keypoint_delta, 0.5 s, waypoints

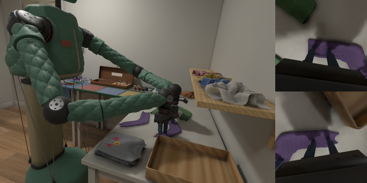R 173 418 730, 5 100 -5, -71 0 -70, 36. L 267 418 907, 7 100 0, -8 0 -100, 36. Base. Camera 1213, 2 25 97, 100 -8 0

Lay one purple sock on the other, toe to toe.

R505503505488499488512499511 L500503493501500517498500483 B500500500
